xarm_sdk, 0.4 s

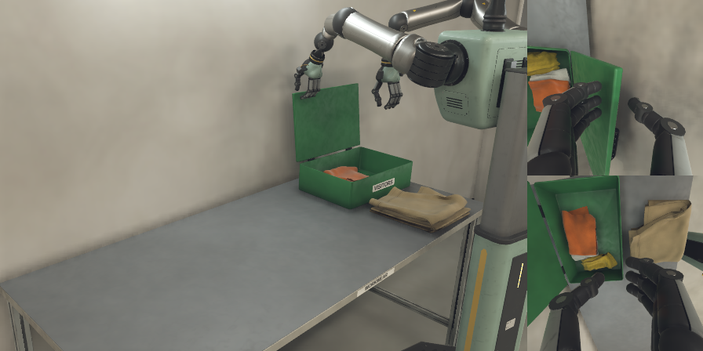R 519 -51 397, 0 1 -100, -98 -17 0, 30, tips 0 -25 145, 23 24 147, 0 23 147, -23 24 147. L 795 152 416, 44 8 -90, 88 17 44, 39, tips 0 29 144, 23 -28 146, 0 -28 146, -23 -27 146. Base. Camera -945 1437 814, 80 -50 -34, -53 -85 2
right.set_servo_cartesian([519.3, -51.0, 397.1, 180.0, 0.7, -80.0])
right.set_gripper_position(205)
right.move_thumb(0.0, -24.8, 145.1)
right.move_index(23.0, 23.8, 146.6)
right.move_middle(0.0, 23.2, 146.9)
right.move_ring(-23.0, 23.7, 146.6)
left.set_servo_cartesian([794.9, 151.8, 416.3, 153.6, 0.1, 100.9])
left.set_gripper_position(263)
left.move_thumb(0.0, 28.8, 144.5)
left.move_index(23.0, -27.9, 146.3)
left.move_middle(0.0, -27.9, 146.2)
left.move_ring(-23.0, -27.4, 146.4)
base.move(0.0, 0.0, 0.0)

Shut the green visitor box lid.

right.set_gripper_position(203)
right.move_thumb(0.0, -24.7, 145.1)
right.move_index(23.0, 24.5, 146.6)
right.move_middle(0.0, 24.0, 147.0)
right.move_ring(-23.0, 24.5, 146.7)
left.set_servo_cartesian([794.8, 152.6, 393.0, 153.6, 0.1, 100.8])
left.set_gripper_position(216)
left.move_thumb(0.0, 22.1, 143.4)
left.move_index(23.0, -24.0, 146.1)
left.move_middle(0.0, -24.5, 146.0)
left.move_ring(-23.0, -23.7, 146.2)
base.move(0.1, -0.1, 0.0)
